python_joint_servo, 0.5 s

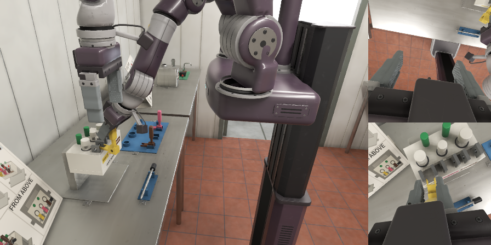R joints -51 37 56 56 -68 37 126, 456 102 250, 58 -18 -79, -28 -96 1, 25. L joints 21 9 14 120 0 38 -22, 349 300 427, 0 -1 -100, 0 -100 1, 94. Torso joints 971. Base. Camera 135 756 624, 10 -89 -44, -99 -12 2
right.servo_j([-0.892, 0.637, 0.974, 0.980, -1.195, 0.652, 2.195])
right.gripper.move(0.025)
left.servo_j([0.368, 0.149, 0.243, 2.096, 0.008, 0.657, -0.375])
left.gripper.move(0.094)
torso.move(0.971)
base.move(0.000, 0.000, 0.000)

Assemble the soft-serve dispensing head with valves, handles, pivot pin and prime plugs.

right.servo_j([-0.819, 0.523, 1.106, 0.996, -1.453, 0.482, 2.185])
right.gripper.move(0.000)
left.servo_j([0.371, 0.152, 0.243, 2.093, 0.009, 0.658, -0.379])
